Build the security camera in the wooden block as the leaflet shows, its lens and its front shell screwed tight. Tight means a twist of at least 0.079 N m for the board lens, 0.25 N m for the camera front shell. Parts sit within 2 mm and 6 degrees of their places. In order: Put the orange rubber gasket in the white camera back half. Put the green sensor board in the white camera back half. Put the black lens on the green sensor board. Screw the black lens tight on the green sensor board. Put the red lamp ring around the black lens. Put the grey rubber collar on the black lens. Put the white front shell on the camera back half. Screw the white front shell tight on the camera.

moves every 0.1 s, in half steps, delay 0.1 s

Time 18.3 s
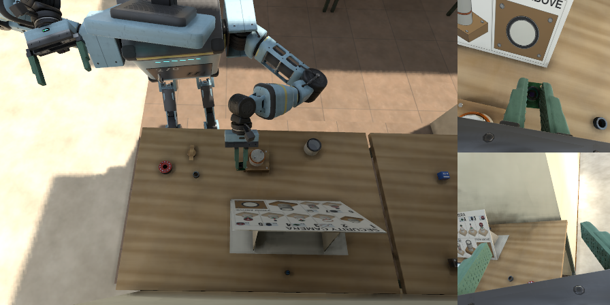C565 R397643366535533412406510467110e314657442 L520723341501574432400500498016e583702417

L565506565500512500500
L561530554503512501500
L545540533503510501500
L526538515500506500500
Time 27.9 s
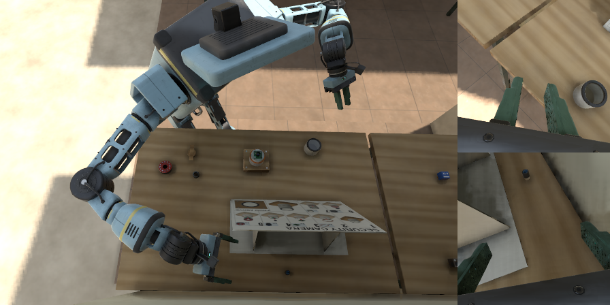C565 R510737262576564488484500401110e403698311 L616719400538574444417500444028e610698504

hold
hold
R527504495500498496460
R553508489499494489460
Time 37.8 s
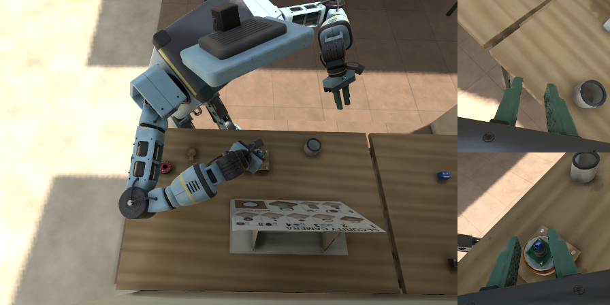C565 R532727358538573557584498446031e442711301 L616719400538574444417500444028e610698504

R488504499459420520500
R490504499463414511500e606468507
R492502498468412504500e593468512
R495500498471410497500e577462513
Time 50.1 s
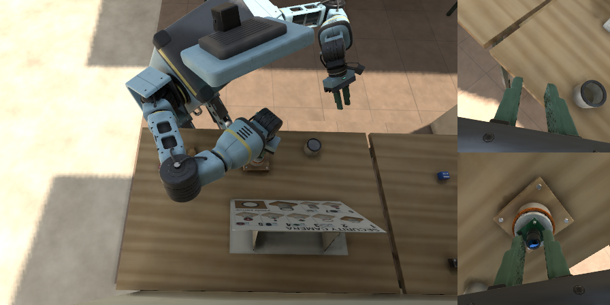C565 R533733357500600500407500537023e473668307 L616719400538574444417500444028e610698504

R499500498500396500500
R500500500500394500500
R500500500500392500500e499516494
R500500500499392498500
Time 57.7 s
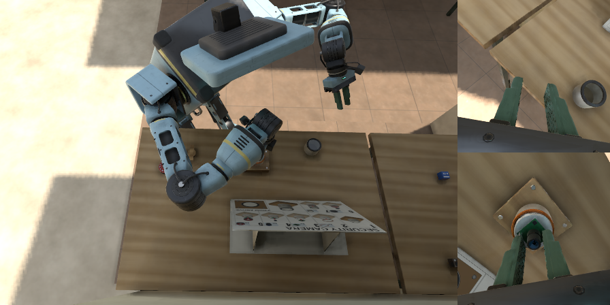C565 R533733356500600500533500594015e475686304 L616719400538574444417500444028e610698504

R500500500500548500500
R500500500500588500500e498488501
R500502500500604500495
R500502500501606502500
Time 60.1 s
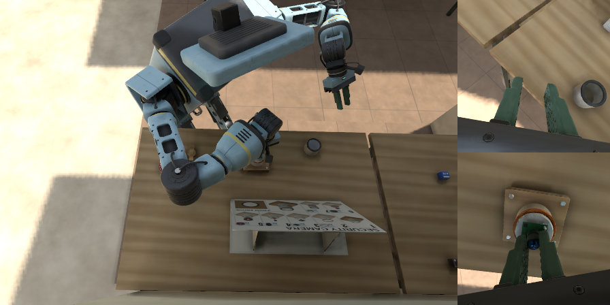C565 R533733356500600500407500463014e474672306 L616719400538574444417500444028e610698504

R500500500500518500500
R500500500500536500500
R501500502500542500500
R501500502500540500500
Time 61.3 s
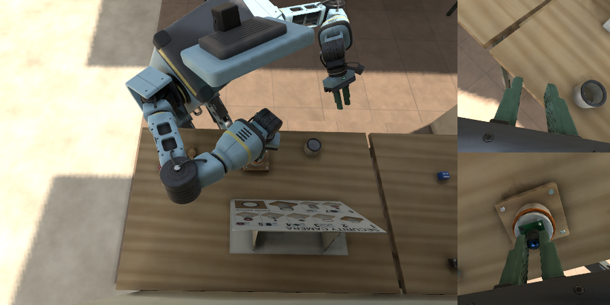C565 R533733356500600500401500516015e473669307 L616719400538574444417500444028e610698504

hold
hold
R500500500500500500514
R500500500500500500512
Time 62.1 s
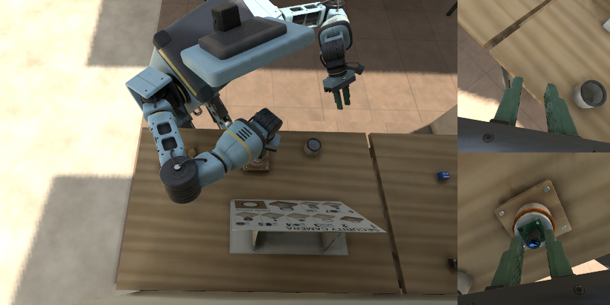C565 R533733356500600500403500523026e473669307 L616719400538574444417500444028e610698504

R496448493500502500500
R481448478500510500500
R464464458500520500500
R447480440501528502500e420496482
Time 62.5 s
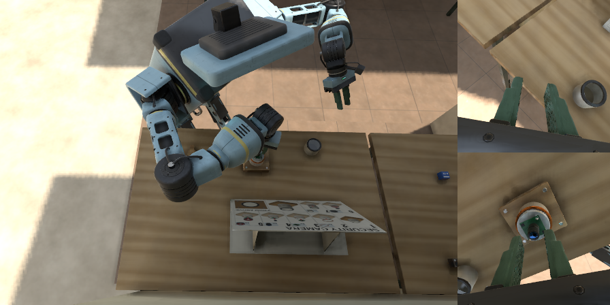C565 R530724353500600500404500528026e466665306 L616719400538574444417500444028e610698504

R440488430501532502500e406500482
R438492427500534500500
R438492427500534500500
R438492427500534500500
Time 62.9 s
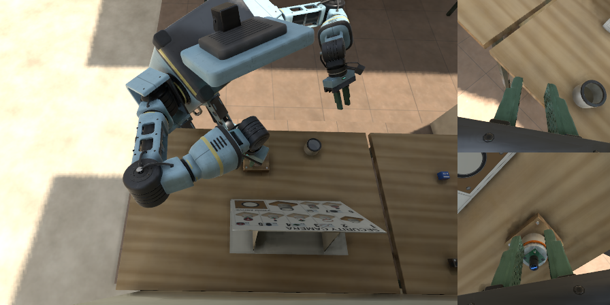C565 R517721338500600500414500551026e445667303 L616719400538574444417500444028e610698504

R436492428501534502500
R436492428499534503500
R440492430498534501500
R451494442498528501500e438514511
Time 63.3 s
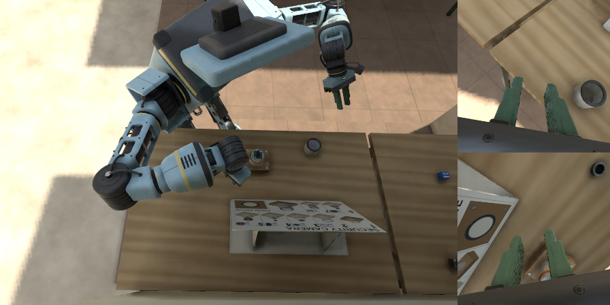C565 R504719322500600500430500571026e426673303 L616719400538574444417500444028e610698504

R463496456500520500500
R480498476501510502500
hold
R500500500498500501500
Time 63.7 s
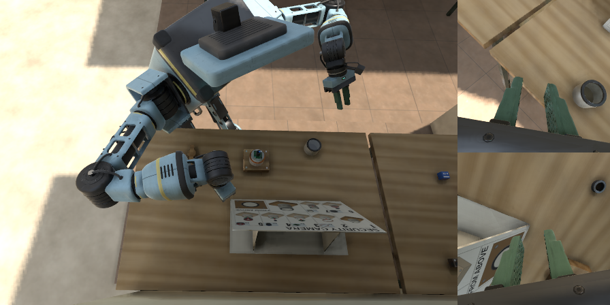C565 R497719314500600501439499579026e421675305 L616719400538574444417500444028e610698504

hold
hold
B497500494
B493500483
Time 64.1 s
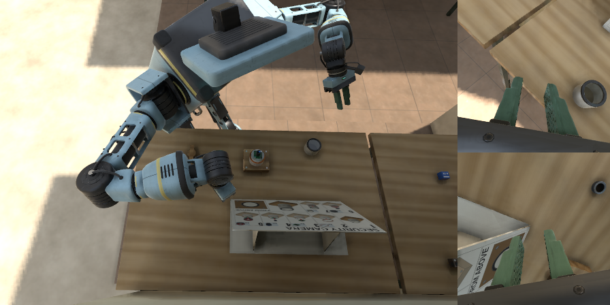C565 R497719314500600500439500579026e420675305 L616719400538574444417500444028e610698503

B489501470
B484501458
B479501448
B476501439
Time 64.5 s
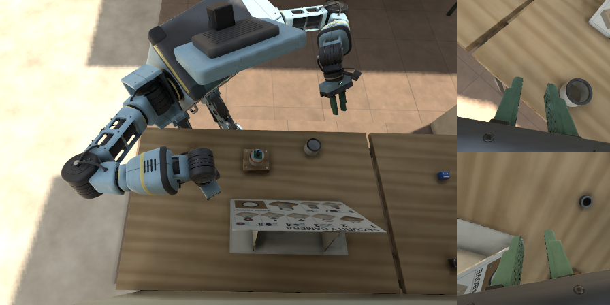C565 R480719317500600500448500585026e400675318 L607719390532574440412500453028e612698492

B474502432
B472502427
R503500501 B471502424
B471503424
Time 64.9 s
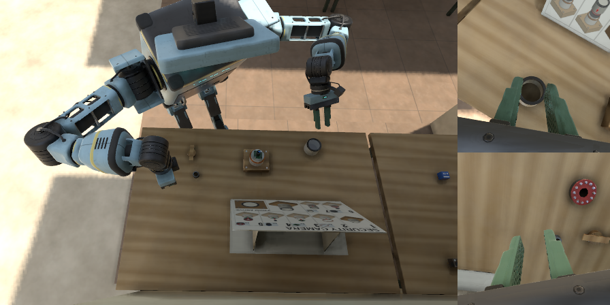C565 R447719327500600500466500594026e367675346 L586719373519574435404500472028e612698470

B471503425
B472502428
B474502434
B477501442
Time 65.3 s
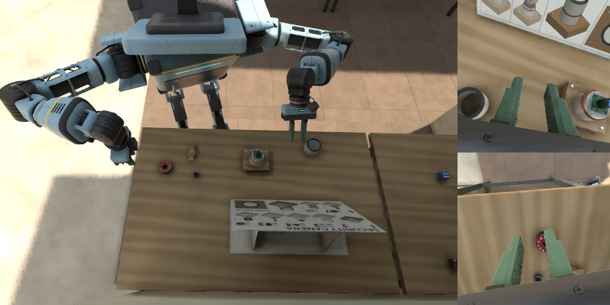C565 R415719347500600500488500599026e342675381 L560719360504574432400500494028e608698450

B481501450
B485501460
B490501472
B495500485
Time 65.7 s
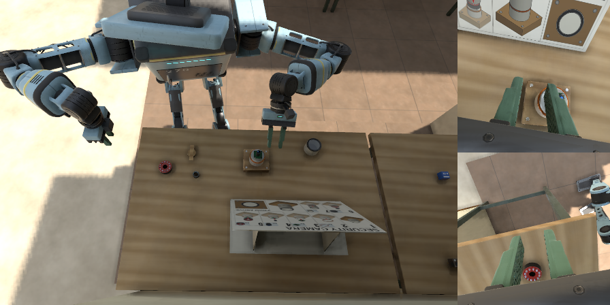C565 R397719362500600500502500600026e331675404 L543719354494574433400500509028e603698438

hold
hold
hold
hold
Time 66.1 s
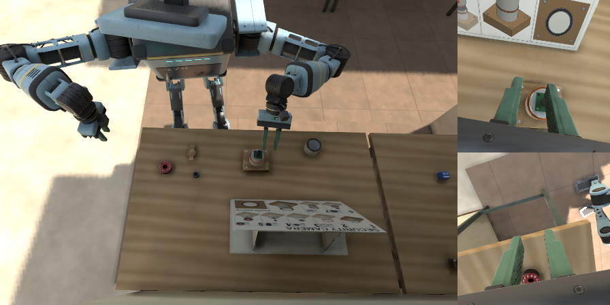C565 R395719363500600500504500600026e330675405 L541719353493574433401500510028e603698437

hold
hold
hold
L470506498500504500504
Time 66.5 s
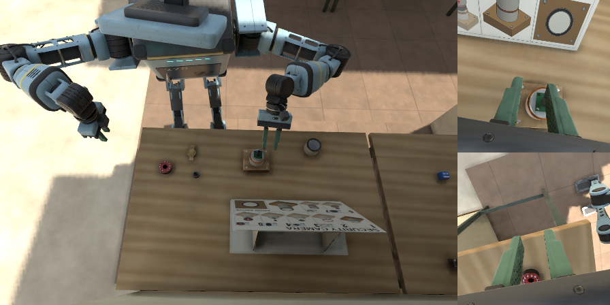C565 R395719363500600500504500600026e330675405 L541719354493574433401500510028e603698437

L439510496500506500510
L415514494502508499500
L402516491502510499505
L398516491500512500500e448512417
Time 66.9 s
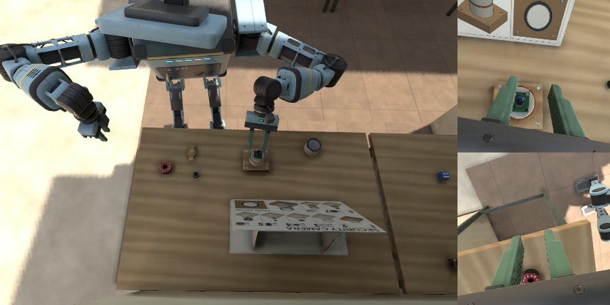C565 R395719363500600500504500600026e330674405 L524722352489574434401500516043e596701423

L399516493500512500506e444510421
L400516495502510499500e438512422
L397518494503510501505e430512424
L398516491501510502500
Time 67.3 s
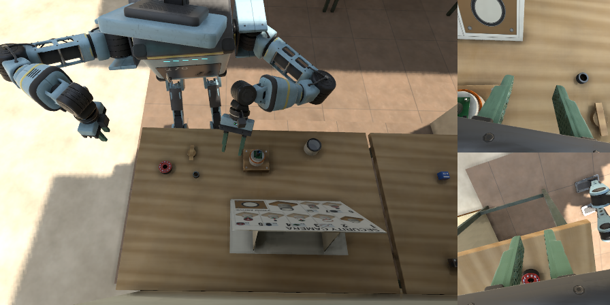C565 R395719363500600500504500600026e330674405 L502725351484575436403500524054e582704406

L399516493500512500506
L400516495502512499500
L399516493502510499505
L399518493500510500500e419504455
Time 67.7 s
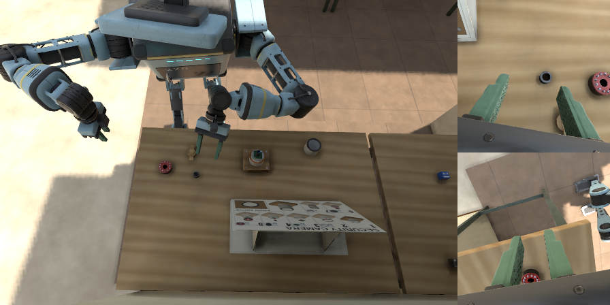C565 R395719364500600500504500600026e330674405 L480729349479576438405500532065e565707393

L397518494500512500506
L399516493500512500500
L400518495501512502504
L404528495503512501500
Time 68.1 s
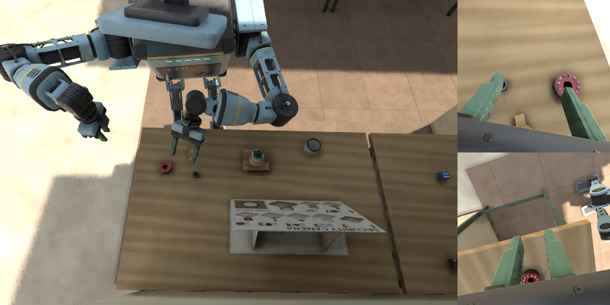C565 R395719363500600500504500600026e330674405 L458733347474576440408500540075e547708385

L413542495502512499500
L435546497500510500500
L459542499
L481524499
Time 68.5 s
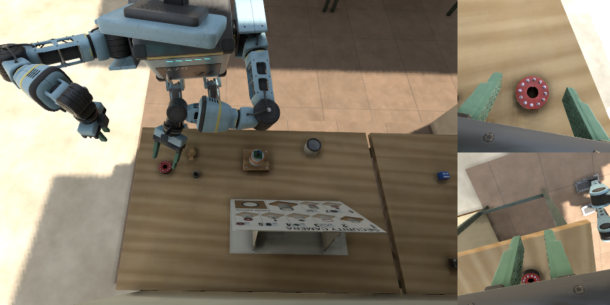C565 R395719363500600500504500600026e330674405 L443742346471577443411500546075e535712384

L496510500500502500500
hold
hold
L502520495499500503491e505506502
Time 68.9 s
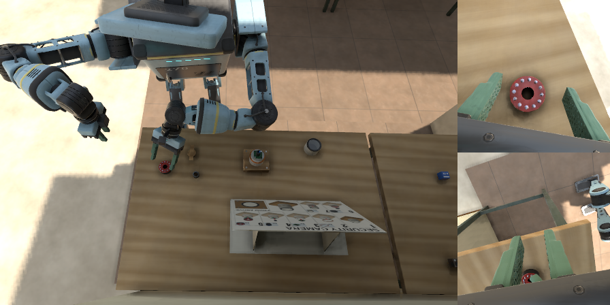C565 R395719363500600500504500600026e330674405 L442743346470577443412500547075e534713384

L502540492499500503488
L503548494
L501540497
L500526500
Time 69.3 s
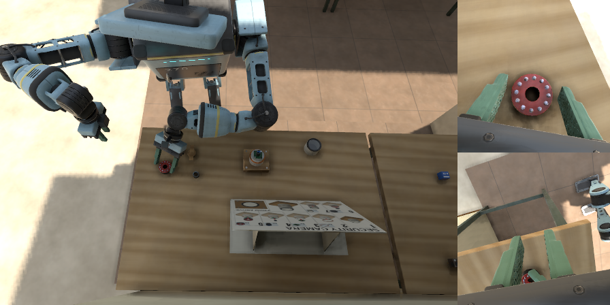C565 R395719363500600500504500600026e330675405 L443752345469576443412499547063e535717385

hold
hold
hold
L500500500500500500483
hold
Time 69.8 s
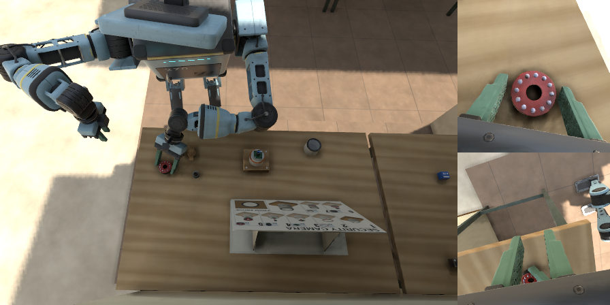C565 R395719363500600500504500600026e330675405 L443753345469576443412500547058e536718385

hold
hold
L505484502
L516458500500496500495
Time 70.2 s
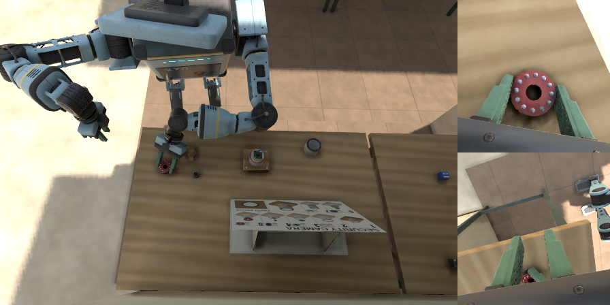C565 R395719363500600500504500600026e330675405 L443752345469576443412499547050e536718385

L535436502500494500500
L554426503500492500500
L573434504500490500500e556460504
L590452506502488499500
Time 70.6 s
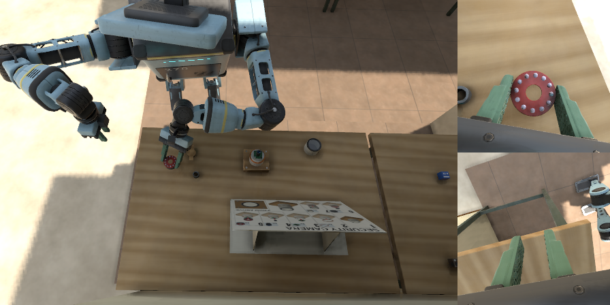C565 R395719363500600500504500600026e330675405 L454738346473576441409499541050e544710385

L597464507502488499500
L601472507502488499500
L601474507499488498500
L601472507499488498500
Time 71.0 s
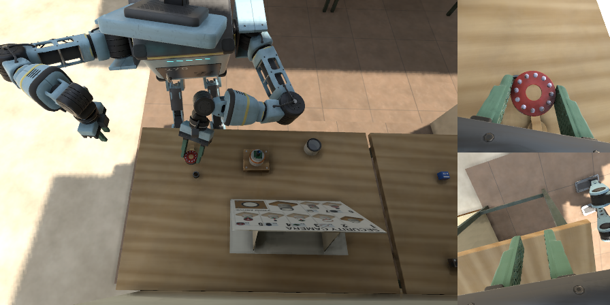C565 R395719363500600500504500600026e330675405 L476731348478576439406500533050e562707391

L602472509502488499500e581478545
L602474509502488499500e579478550
L601472507500490500500e576482557
L601474507500490500500e572484561
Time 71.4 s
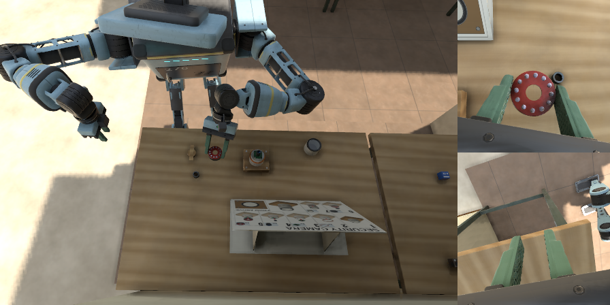C565 R395719363500600500504500600026e330674405 L498725350484576438403500525050e579703402

L601472507500488500500e566482564
L600472508502488499500e561482567
L600480508502488499500e557486572
L599494506499488498500e552492576
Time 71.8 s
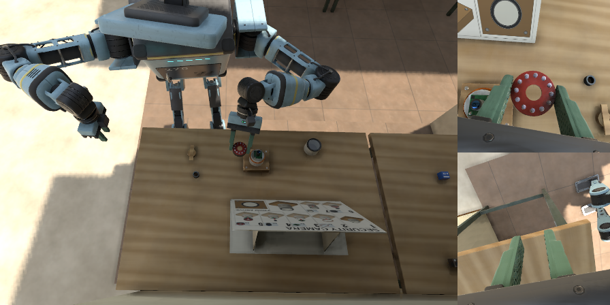C565 R395718363500600500504500600026e330674405 L520719352489577437401499516050e593699417

L584516505499490498500
L557540505500492500500
L530550502500494500500
L512546501
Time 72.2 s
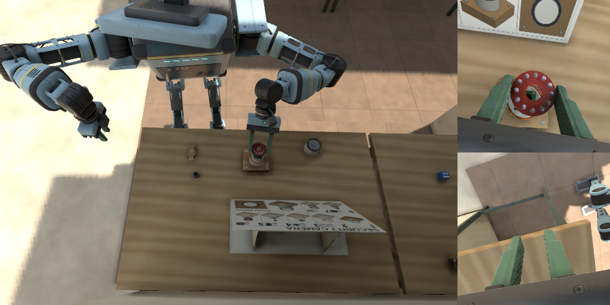C565 R395719364500600500504500600026e330674405 L533726353493577436401500510050e599702429

L502532499
L500514500
hold
L498500501
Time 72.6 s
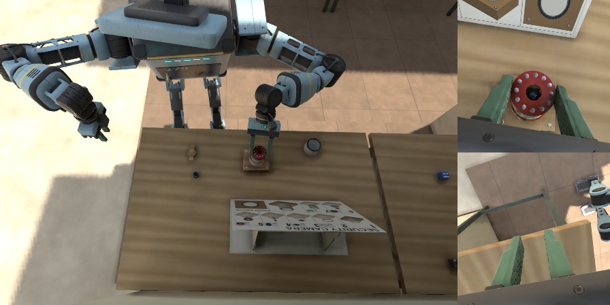C565 R395719364500600500504500600026e330674405 L534730353494577436401500510050e599703430

hold
L499502503
L498502505500498500500
L497504506
L497508504
L498512501
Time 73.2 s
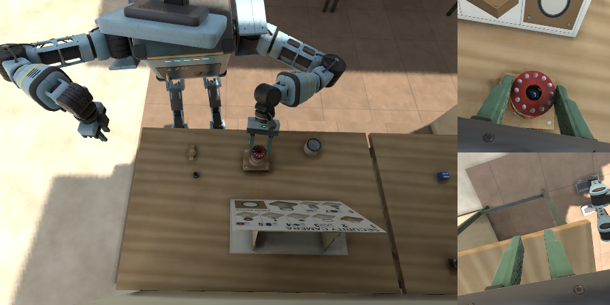C565 R395719364500600500504500600026e330674405 L533731354494576436400500509050e599704430

L500512500
L500510500
L500510500
L500512500
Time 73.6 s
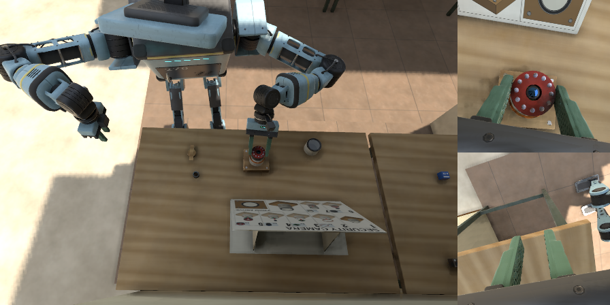C565 R395719363500600500504500600026e330674405 L533733354494577436400500509050e599705431

L500512500
L500512500
L500510500
L500508500
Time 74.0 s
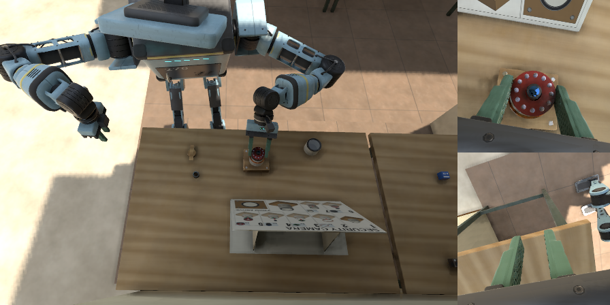C565 R395719364500600500504500600026e330674405 L533735354494576436400500509050e599706431

hold
L500500500
hold
hold
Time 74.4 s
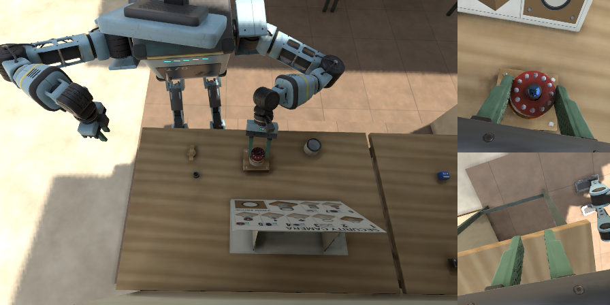C565 R395719363500600500504500600026e330674405 L533735354494576436400500509050e599706431

hold
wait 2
L500500500500500500514
L500500500500500500512
hold
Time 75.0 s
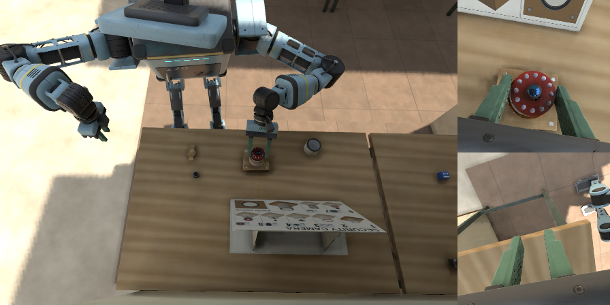C565 R395719363500600500504500600026e330674405 L533735354494576436400500509064e599706431

hold
hold
hold
L500470500
L495438498500500500503
